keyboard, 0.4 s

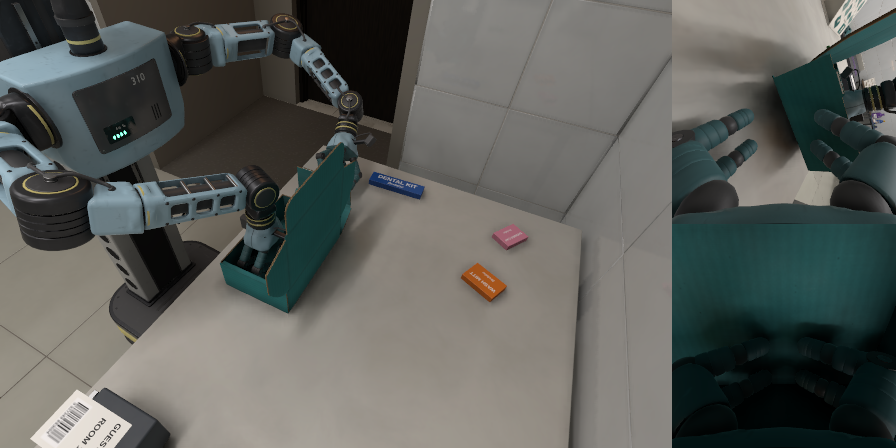R -131 688 540, 1 100 0, -45 1 -89, 23, tips 19 -20 109, 19 19 109, -19 19 109, -19 -20 109. L 24 615 734, -15 49 -86, -57 -75 -33, 57, tips 19 36 119, 19 -36 119, -19 -37 119, -19 36 119. Base. Camera 684, 3 72 69, 100 -4 0

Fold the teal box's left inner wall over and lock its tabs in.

R> z8 L> a22 r10 s46 x1
